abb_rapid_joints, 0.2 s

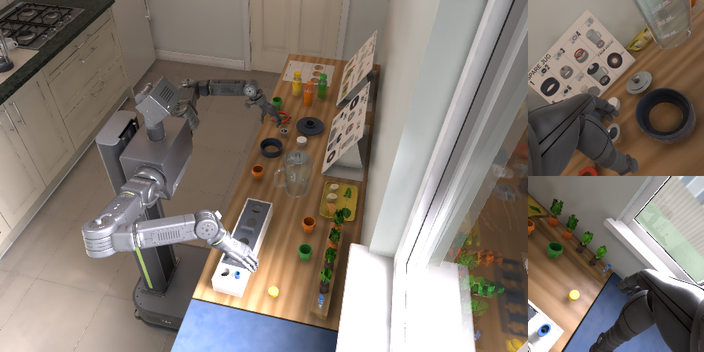R joints -2 112 9 118 -88 55 -144, 468 -361 1112, 0 0 -100, 100 0 0, 81, tips 13 -10 103, 18 89 104, 3 90 105, -11 90 102, -24 88 86. L joints 117 116 -114 109 87 -58 -12, 360 531 957, 1 -1 -100, -100 8 -1, 66, tips 12 0 105, 20 -78 106, 5 -78 105, -8 -34 56, -18 -33 50. Torso joints 717. Base. Camera 732 -1112 2306, -17 68 -71, 97 23 0
T_ROB_R: MoveAbsJ [-1.7,112.4,9.4,117.6,-87.6,54.6,-143.6], vmax, fine, tool0;
T_ROB_R: g_MoveTo 80.6;
T_ROB_R: Set_thumb [12.6,-10.4,103.3];
T_ROB_R: Set_index [17.7,89.0,104.3];
T_ROB_R: Set_middle [3.3,89.6,105.3];
T_ROB_R: Set_ring [-10.5,89.9,102.2];
T_ROB_R: Set_little [-23.7,87.8,85.8];
T_ROB_L: MoveAbsJ [116.8,116.4,-113.5,109.1,86.9,-57.8,-11.6], vmax, fine, tool0;
T_ROB_L: g_MoveTo 65.7;
T_ROB_L: Set_thumb [12.2,0.0,104.7];
T_ROB_L: Set_index [19.8,-78.3,105.7];
T_ROB_L: Set_middle [5.3,-78.2,105.2];
T_ROB_L: Set_ring [-8.1,-33.8,55.5];
T_ROB_L: Set_little [-18.2,-32.8,50.2];
Set_torso [716.8];
Set_base [0.0,0.0,0.0];

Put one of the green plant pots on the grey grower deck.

T_ROB_L: MoveAbsJ [117.7,114.9,-113.2,96.9,86.4,-56.8,-12.1], vmax, fine, tool0;
T_ROB_L: Set_thumb [12.3,-0.1,104.7];
T_ROB_L: Set_index [19.8,-78.5,105.7];
T_ROB_L: Set_middle [5.3,-78.4,105.3];
T_ROB_L: Set_ring [-8.9,-33.8,55.2];
T_ROB_L: Set_little [-18.0,-32.8,50.2];
